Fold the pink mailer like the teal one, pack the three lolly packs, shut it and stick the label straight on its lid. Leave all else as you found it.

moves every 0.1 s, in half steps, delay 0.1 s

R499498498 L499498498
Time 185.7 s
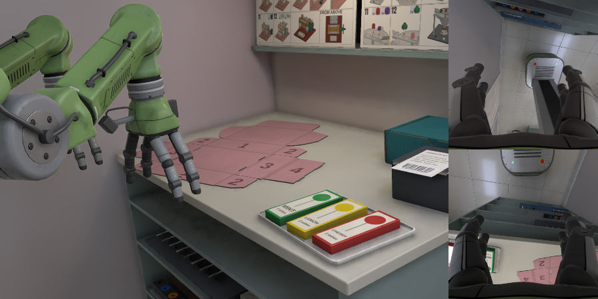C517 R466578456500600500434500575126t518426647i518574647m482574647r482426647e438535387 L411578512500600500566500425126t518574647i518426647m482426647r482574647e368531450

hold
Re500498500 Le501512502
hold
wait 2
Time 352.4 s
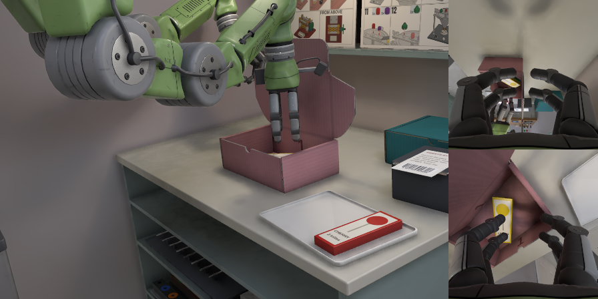C517 R528575499501600501491501400058t519463646i518537646m482537646r482463646e483532438 L511560572520593468584500554020t518518631i518482631m482482631r482518631e448520536

R530502392498474499500e487498438 Le503502502
R532502393498474499500
R532502393498474499500
R532504393498476499500
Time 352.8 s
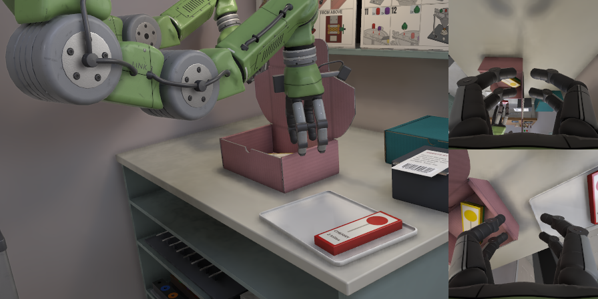C517 R535575477502600502510502401058t519463646i518537646m482537646r482463646e480532424 L511560572520593468584500554020t518518631i518482631m482482631r482518631e448520536

R532502393498476499500
R532502393497476498500
R532502393497478498500
R532502393498478499500
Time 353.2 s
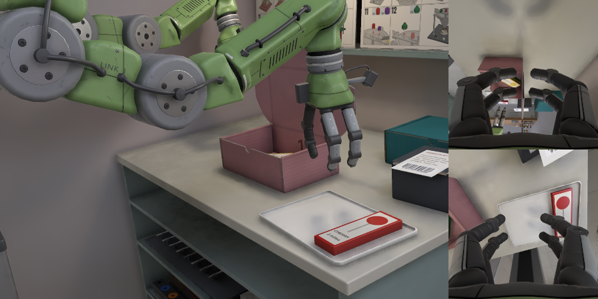C517 R543576451503600502529501404058t519463646i518537646m482537646r482463646e476531415 L511560572520593468584500554020t518518631i518482631m482482631r482518631e448520536

R531504395498476499500
R529510401499476497500
R519532433498482499500
R509548470498488499500
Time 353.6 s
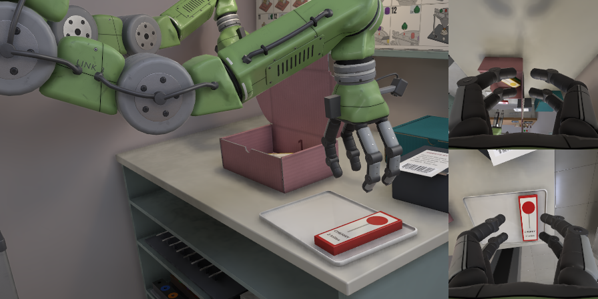C517 R549581434503600503543501410058t519463646i518537646m482537646r482463646e474532410 L511560572520593469584500554020t518518631i518482631m482482631r482518631e448520536

R501534491
R499510497498498499500
hold
hold
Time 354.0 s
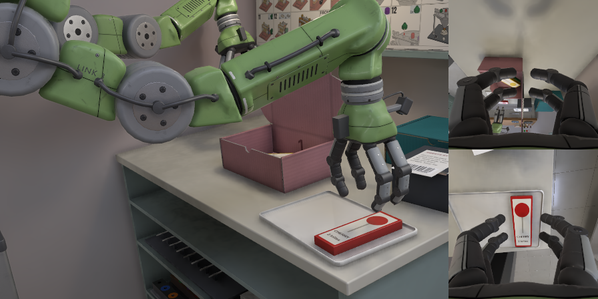C517 R549584434503600502545500411058t519463646i518537646m482537646r482463646e474533410 L511560572520593469584500554020t518518631i518482631m482482631r482518631e449520536

R497500498
hold
R488516497499500502500
R472544491497500505500
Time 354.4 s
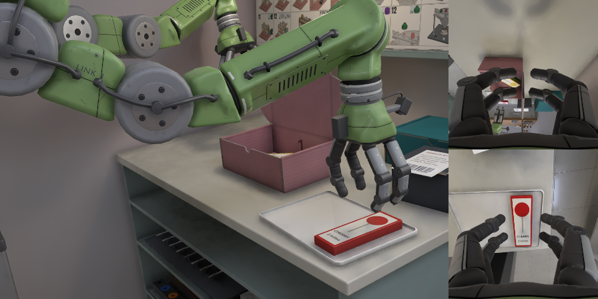C517 R548585433503600501545500411058t519463646i518537646m482537646r482463646e473534409 L511560572520593469584500554020t518518631i518482631m482482631r482518631e448520536

R468560490497500505500
R480558494
R492540497
hold
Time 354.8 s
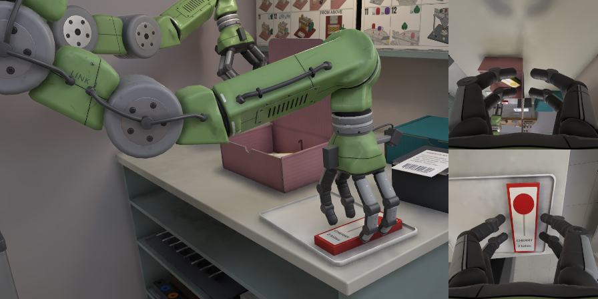C517 R544597432500600500545500411058t519463646i518537646m482537646r482463646e470538408 L511560572520593469584500554020t518518631i518482631m482482631r482518631e448520536

R498502499
hold
Rt500505500i500495500m500495500r500505500
hold
Rt500505500i500495500r500505500
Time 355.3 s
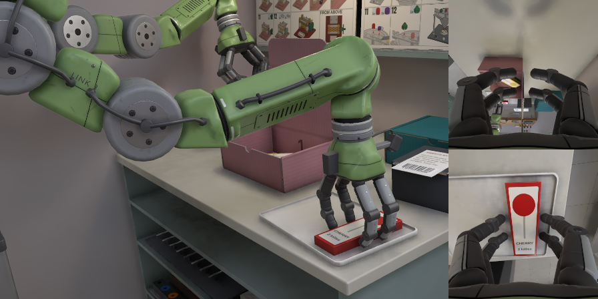C517 R544597432501600500545500411053t519465646i518535646m482535646r482465647e470538408 L511560572520593469584500554020t518518631i518482631m482482631r482518631e449520536

Rt500504500i500495500m500495500r500505500
Rt500504500i500495500r500505500
Rt500499500i500499500m500495500r500505500
Rt500501500i500497500m500497500r500503500
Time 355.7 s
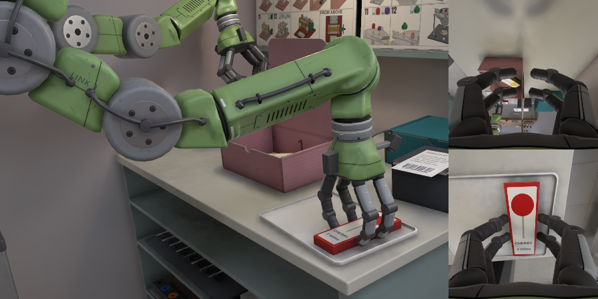C517 R544597432501600500545500411046t519469646i518531647m482531647r482469647e470538408 L511560572520593469584500554020t518518631i518482631m482482631r482518631e449520536

Rt500505499i500492498m500492498r500508498
Rt500510498i500487497m500487497r500513497
Ri500486497m500486497r500514496
R499478497502502501500i500487497m500487497
R499442497502508501500
R496418509500516500500
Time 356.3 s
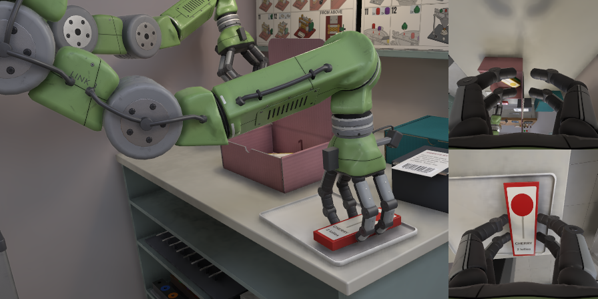C517 R544589432500600501541500409043t519470646i518529646m482529646r482471646e470536408 L511560572520593469584500554020t518518631i518482631m482482631r482518631e449520536

R491416528500520500500
R484434555500524500500
R477462583499524502500
R473482603499524502500
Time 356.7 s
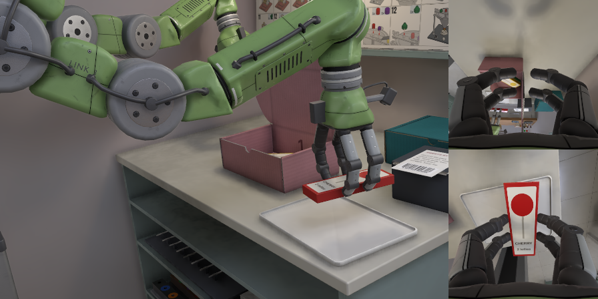C517 R541578444501600500527500404043t519470646i518529646m482529646r482471646e472532411 L511560572520593469584500554020t518518631i518482631m482482631r482518631e449520536

R472490607502524501500
R471492606502524501500
R471490606502524501500
R471492606503524499500
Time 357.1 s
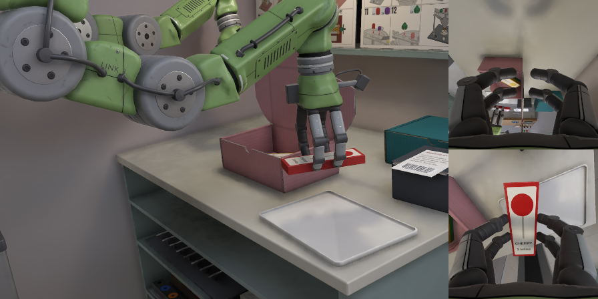C517 R534576470500600499507499400043t519470646i518529646m482529646r482471646e477532420 L511560572520593469584500554020t518518631i518482631m482482631r482518631e449520536

R471496606503522499500
R471498606503522499500
R472500607503522499500
R472502607502522501500
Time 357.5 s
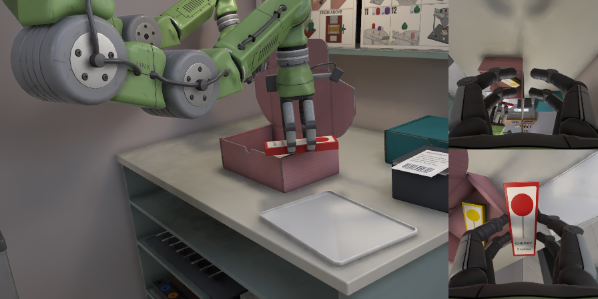C517 R529576491500600500492500400043t519470646i518529646m482529646r482471646e482532433 L511560572520593469584500554020t518518631i518482631m482482631r482518631e448520536

R472502607502522501500
R471500606503520499500
R472500604503520499500
R479500580503516499500
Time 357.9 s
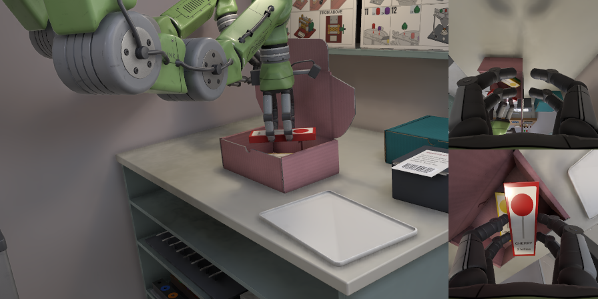C517 R522576518500600499475499403043t519470646i518529646m482529646r482471646e485529450 L511560573520593469584500554020t518518631i518482631m482482631r482518631e448520536

R491498538503508499500
hold
hold
R500498493503500499500
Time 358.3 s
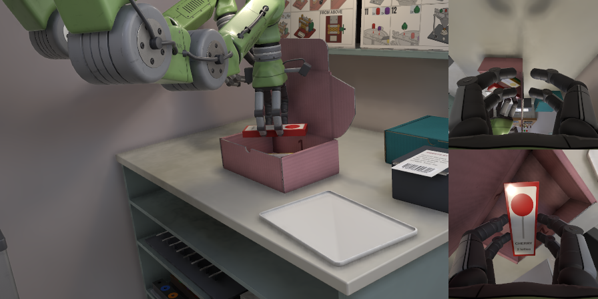C517 R521576520500600500473500404043t519470646i518529646m482529646r482471646e485528453 L511560572520593469584500554020t518518631i518482631m482482631r482518631e448520535

hold
hold
R500532500
R503562499
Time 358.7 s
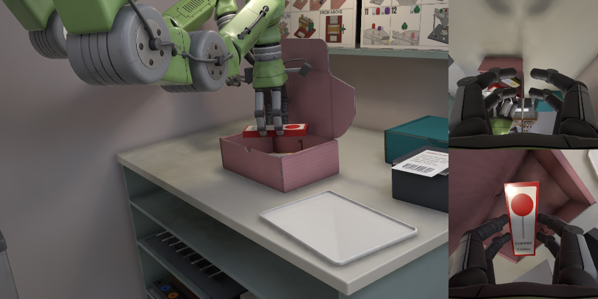C517 R521579520500600500473500404043t519470646i518529646m482529646r482471646e485529453 L511560572520593468584500554020t518518631i518482631m482482631r482518631e448520536

R502562497
R501544496t500507498i500491498m500491498r500510498
R498522496t500502500i500497500m500497500r500503500
R498506496t500499500i500501500m500501500r500499500
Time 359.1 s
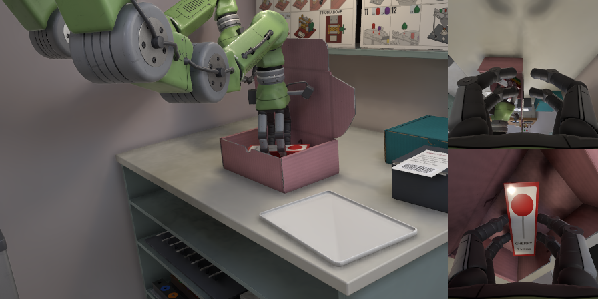C517 R522589520500600500473500404044t519470646i518530646m482530646r482470647e485533452 L511560572520593469584500554020t518518631i518482631m482482631r482518631e448520536

Rt500498500i500501500m500501500r500499500
Rt500498500i500501500m500502500r500498500
Rt500498500i500502500m500502500r500498500
Rt500495500i500506500m500505500r500495500
Rr500495500
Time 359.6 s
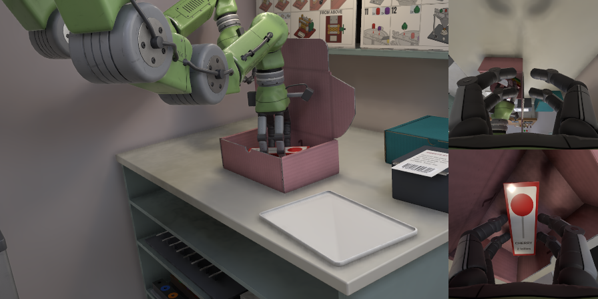C517 R522590520500600500473500404051t519466646i518533647m482533646r482467647e485533452 L511560573520593468584500554020t518518631i518482631m482482631r482518631e448520536

Rm500504500
hold
R501494496
R504472491
R506450485
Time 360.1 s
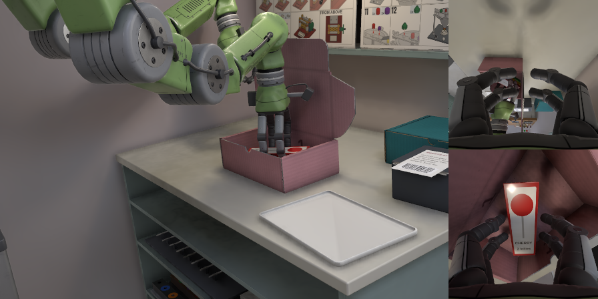C517 R522589520500600500473500404058t519463646i518537647m482537646r482463647e485532452 L511560572520593469584500554020t518518631i518482631m482482631r482518631e448520536

R505438482
R509440477501500498500t500503500i500497500m500497500r500503500
R518452456508508491500t500508500i500492500m500492500r500508500
R528464432517518485500t500512500i500488500m500488500r500512500
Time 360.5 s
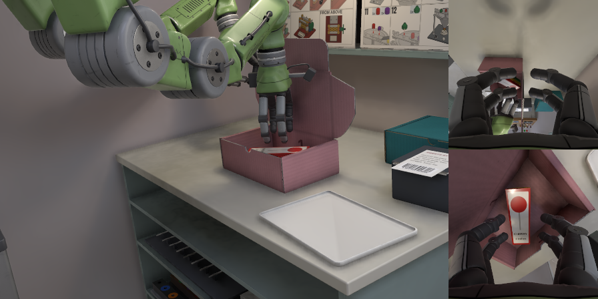C517 R525575514503600504471505405052t519466646i518534647m482534647r482466647e484531447 L511560573520593468584500554020t518518631i518482631m482482631r482518631e448520536

R531470419521522480500t500512500i500488500m500488500r500512500
R534470419522522479500t500511500i500488500m500488500r500512500
R538472427521524480500t500503499i500496499m500496499r500505499
R541474436519526486500t500506498i500490497m500491497r500510497
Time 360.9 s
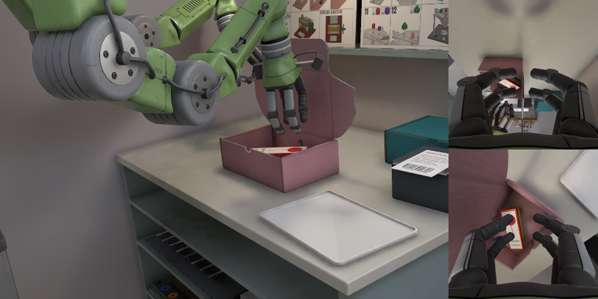C517 R532569500518597517459523412026t519479646i518521647m482522647r482479647e478539430 L511560572520593468584500554020t518518631i518482631m482482631r482518631e448520536

R542478446516530494500t500502500i500497500m500497500r500503500
R543478455514534500500t500502500i500497500m500497500r500503500
R546478458513536502500t500499501i500502501m500502501r500499501
R547478460513536502500t500500501i500499500m500499500r500501500
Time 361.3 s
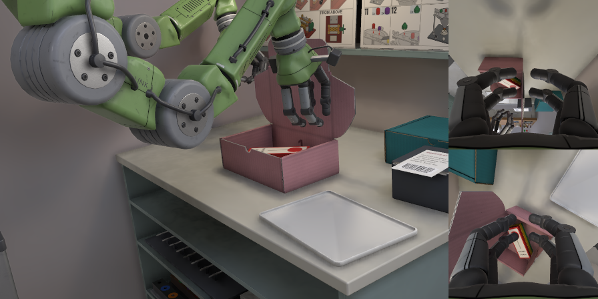C517 R543563488527593524438536430020t519482646i518517646m482518646r482483646e479542424 L511560572520593468584500554020t518518631i518482631m482482631r482518631e448520536

R549478461513534502500t500504499i500494498m500494498r500506498
R547478467512532503500t500501500i500499500m500500501r500501500
R542484478509524511500i500502501r500497501
R537486492507512522500t500498501
